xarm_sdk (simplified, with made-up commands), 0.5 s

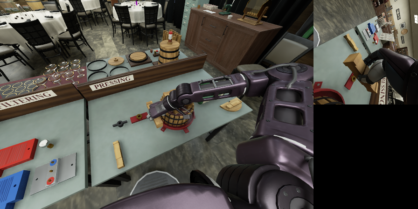R 394 -83 999, 36 5 -93, -15 99 0, 26, tips 13 17 105, 19 56 105, 6 56 106, -9 35 47, -18 35 43. Base. Head -14 52. Camera 124 -21 1445, 60 -15 -78, -25 -97 0
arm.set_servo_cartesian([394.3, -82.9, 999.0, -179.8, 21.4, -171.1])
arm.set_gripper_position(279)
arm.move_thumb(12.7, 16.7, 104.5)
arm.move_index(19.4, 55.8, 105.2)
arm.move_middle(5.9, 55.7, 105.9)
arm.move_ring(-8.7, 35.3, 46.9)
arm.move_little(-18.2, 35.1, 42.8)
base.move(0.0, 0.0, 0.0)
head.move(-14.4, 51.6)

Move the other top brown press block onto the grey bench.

arm.set_servo_cartesian([349.2, 13.2, 908.3, -180.2, 22.0, -171.1])
arm.set_gripper_position(120)
arm.move_thumb(15.4, 42.1, 96.5)
arm.move_index(18.0, 43.8, 101.4)
arm.move_middle(5.0, 42.6, 100.7)
arm.move_ring(-8.9, 35.5, 46.7)
arm.move_little(-17.8, 35.1, 42.7)
base.move(0.0, 0.1, 0.0)
